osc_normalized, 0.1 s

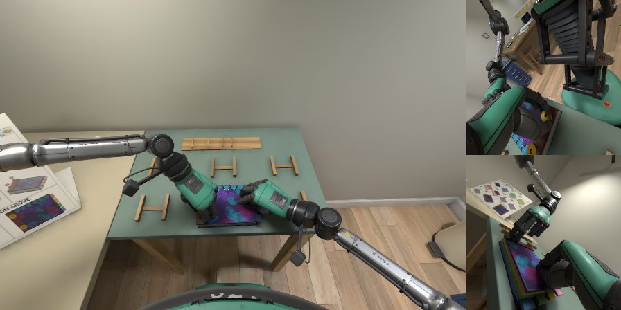R 360 -33 37, 35 55 -76, 38 65 66, 0, tips 14 49 121, 23 53 126, 3 53 127, -13 47 122, -27 49 109. L 322 87 47, 1 0 -100, 57 82 1, 15, tips 15 -31 124, 24 -62 125, 6 -60 124, -10 -41 57, -22 -41 51. Base. Head 0 48. Camera 96 0 565, 64 0 -77, 0 -100 0

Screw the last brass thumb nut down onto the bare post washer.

[0.000, 0.000, 0.000, 0.000, 0.000, 0.000, 1.00, 0.000, 0.000, 0.000, 0.000, 0.000, 0.000, 0.000, 0.000, 0.000, 0.000, 0.000, 0.000, 0.000, 0.000, 0.000, 0.000, -0.002, 0.001, -0.004, 0.001, -0.317, 0.99, 0.000, 0.000, 0.000, 0.000, 0.000, 0.000, 0.000, 0.000, 0.000, 0.002, -0.011, -0.005, 0.000, 0.000, 0.000, 0.000, 0.000, 0.000, 0.000, 0.000]
